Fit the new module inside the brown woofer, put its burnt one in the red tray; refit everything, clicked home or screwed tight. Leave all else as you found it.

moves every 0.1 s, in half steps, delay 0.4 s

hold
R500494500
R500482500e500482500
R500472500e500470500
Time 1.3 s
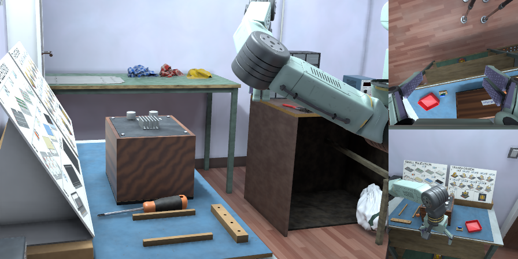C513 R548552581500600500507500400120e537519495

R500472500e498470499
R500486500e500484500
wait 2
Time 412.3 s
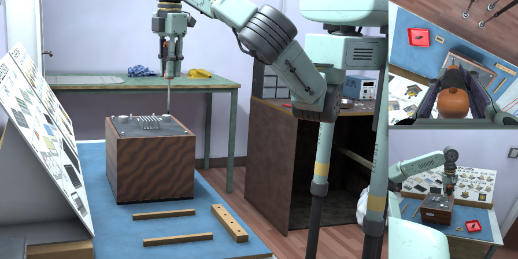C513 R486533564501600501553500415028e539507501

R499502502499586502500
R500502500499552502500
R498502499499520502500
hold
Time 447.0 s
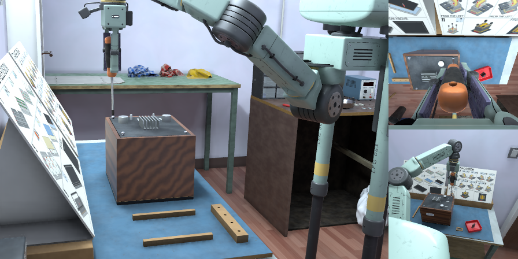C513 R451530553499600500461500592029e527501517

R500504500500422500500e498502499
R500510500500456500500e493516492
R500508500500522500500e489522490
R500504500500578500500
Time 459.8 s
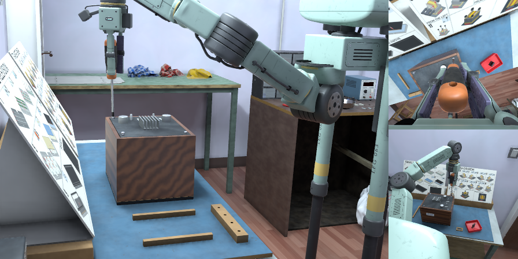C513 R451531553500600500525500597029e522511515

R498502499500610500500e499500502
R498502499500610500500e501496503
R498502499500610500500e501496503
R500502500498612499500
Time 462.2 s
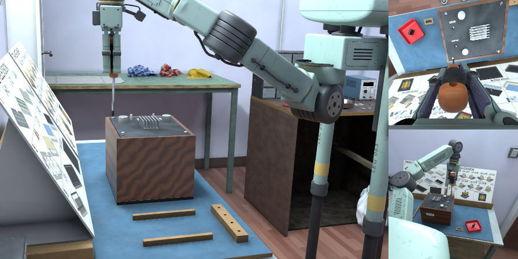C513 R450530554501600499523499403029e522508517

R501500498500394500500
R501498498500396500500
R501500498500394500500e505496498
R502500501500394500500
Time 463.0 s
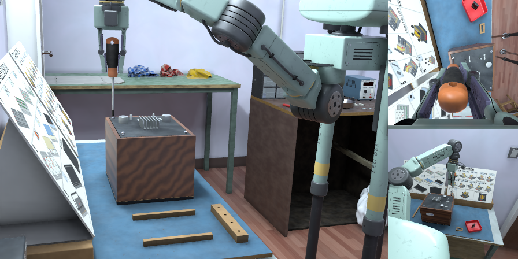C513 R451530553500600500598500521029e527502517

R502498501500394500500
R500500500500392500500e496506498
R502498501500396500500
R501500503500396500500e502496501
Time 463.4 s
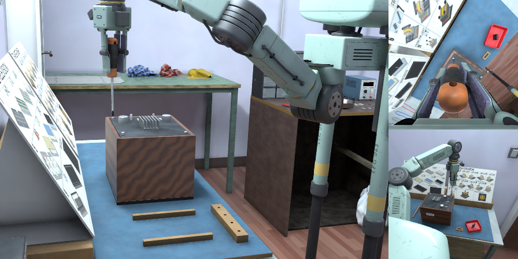C513 R451530553500600500547500588029e527502517

R501498503500394500500e497502501
R499500502500396500500
R498502499500394500500e497504501
R499498502500394500500
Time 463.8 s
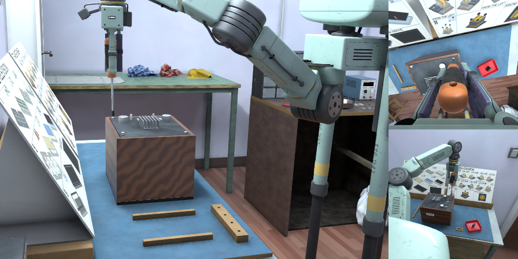C513 R451530553500600500480500598029e527502517

R499500502500398500500e501496503
R499504502500422500500e498502499
R500512500500458500500e493516492
R501510498500520500500e489522490
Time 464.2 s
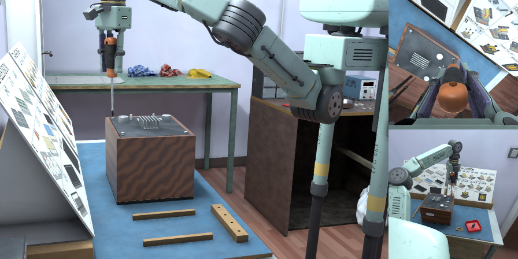C513 R451530554500600500417500556029e527502517

R500502500500578500500
R501502498500606500500
R501502498500612500500
R501502498500614500500e494512495
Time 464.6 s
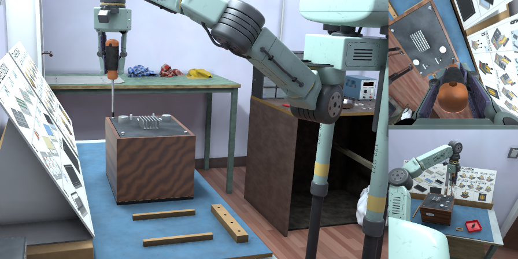C513 R451531554500600500401500514029e526503517

R499502497500612500500
R499502497501610498500
R499502497501612498500
R500502500500610500500
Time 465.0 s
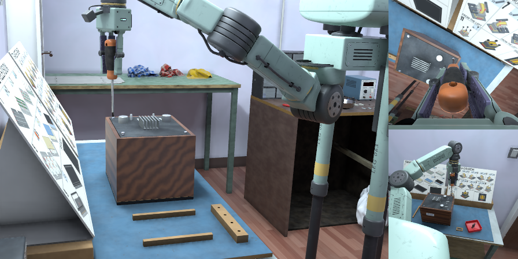C513 R451531554499600500447500585029e524507515

R500502500500610500500
R498502499500610500500e497506501
R499502497501612498500
R499502497500610500500e500498500
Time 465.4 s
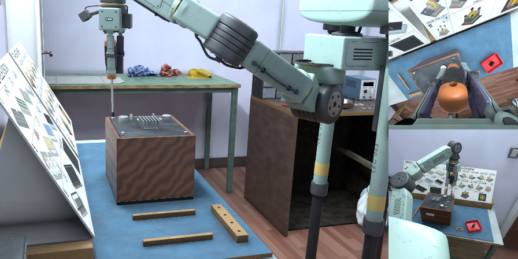C513 R451531553500600500525500597029e522511515

R498502499500612500500e502496501
R498502499498610499500e501496503
R498502499498612499500
R498502499498610499500e498498504
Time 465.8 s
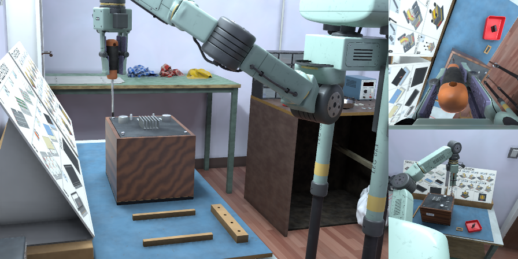C513 R451531553500600501582500557029e522512515

R500502500500612500500e501496503
R499502502500610500500e502496501
R499502502498612499500
R499502502498610499500e499500502
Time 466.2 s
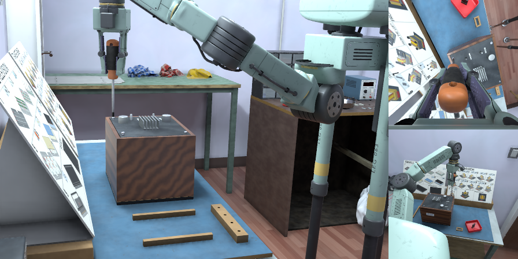C513 R450532553500600501598500478029e521512515

R500502500500612500500e502498501
R500502500500612500500e503498499
R500502500500606500500
R499502502500568500500
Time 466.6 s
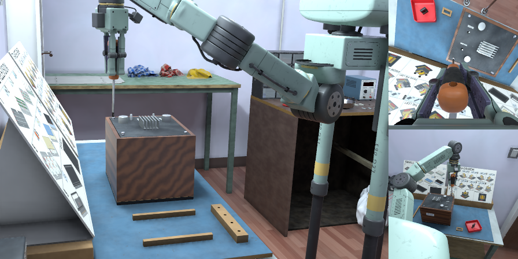C513 R450532554501600500551500414029e521511516

hold
Re504494500
R500502500
hold
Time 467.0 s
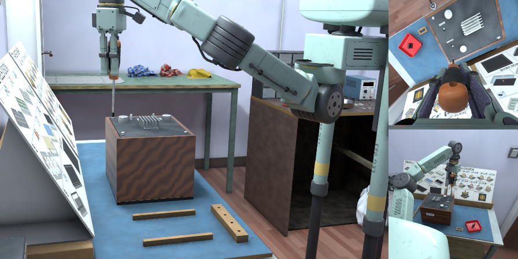C513 R450532554501600500478500402029e521511516

hold
R500496500500490500500
R500492500500474500500
R500492500499442502500
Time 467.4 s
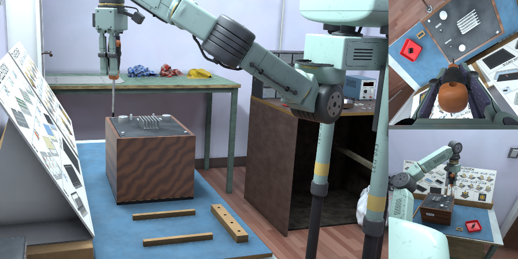C513 R450532554500600500474500404029e521511516

R500496500499412502500
R499498497500400500500
R499498497501394498500
R501498498500394500500
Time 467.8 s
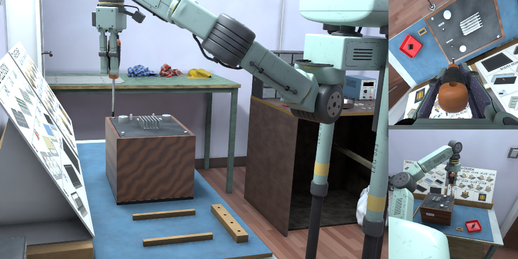C513 R450531554500600500495500400029e522509516

R501500498500392500500
R500500500500396500500
R501500498500394500500e515476506
R503498499500394500500
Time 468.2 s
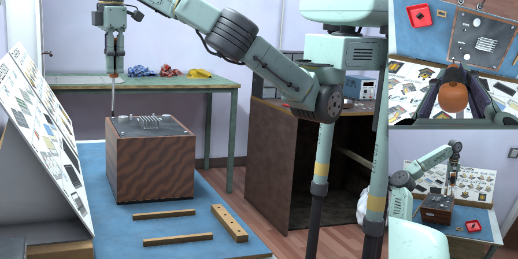C513 R450530553501600500558500419029e523507516

R503498499500394500500e507492499
R502498501500396500500
R500502500500394500500e499504497
R502500501500394500500e499506497
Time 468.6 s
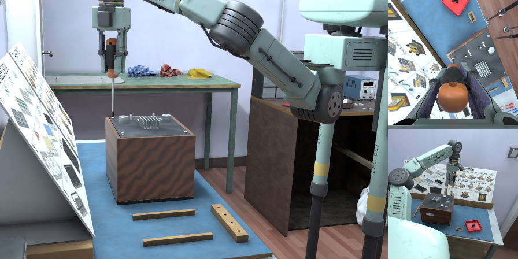C513 R451531553500600500600500492029e527502517

R502500501500394500500e501502498
R502498501500396500500e499502497
R502498501500396500500
R500500500500392500500e500498500
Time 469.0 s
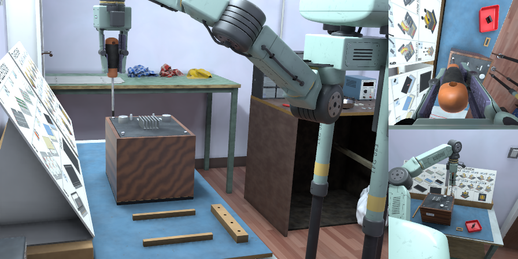C513 R451531553500600500582500557029e527502517

R499500502500394500500e497502501
R499500502500394500500e499500502
R501500503500394500500e497502501
R501498503500396500500
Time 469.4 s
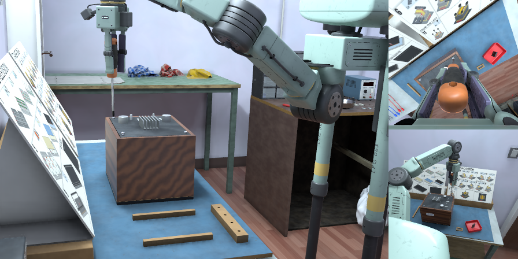C513 R451530553500600501509500600029e527502517

R499500502500396500500e499498502
R500498500498394499500e497502501
R500502500500398500500
R499506502500422500500e498502499
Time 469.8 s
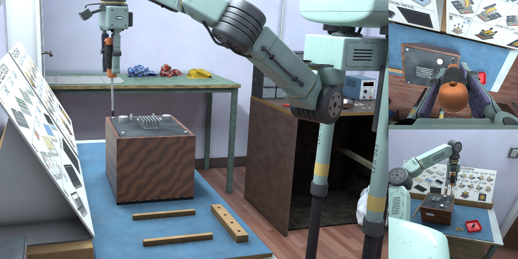C513 R451531554500600500437499578029e527502517

R500508500500458500500e492516494
R500508500500522500500e488522492
R501502498500578500500
R501500498500606500500
